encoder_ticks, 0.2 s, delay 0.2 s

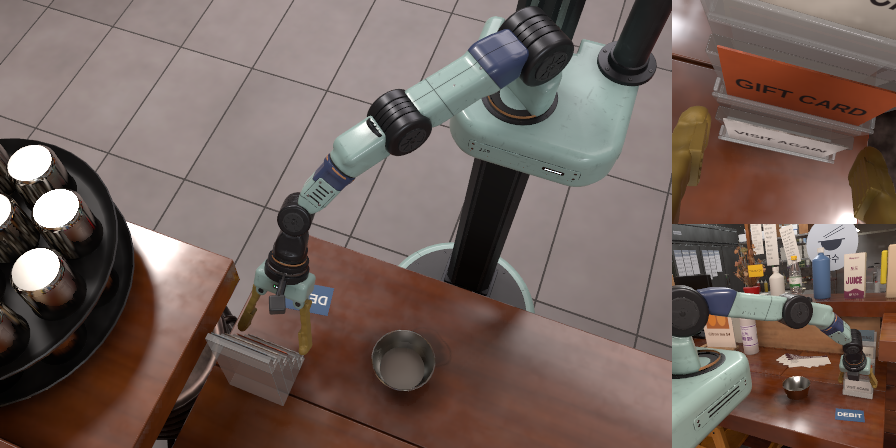R joints 40 92 40 47 29 -78, 482 -248 67, 56 0 -83, -1 -100 0, 94. Torso joints 913. Camera 824 38 1167, -45 -21 -87, -38 92 -3
2501,3093,2505,2585,2379,1165,94,913

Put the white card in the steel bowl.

2499,3129,2449,2565,2390,1191,78,913
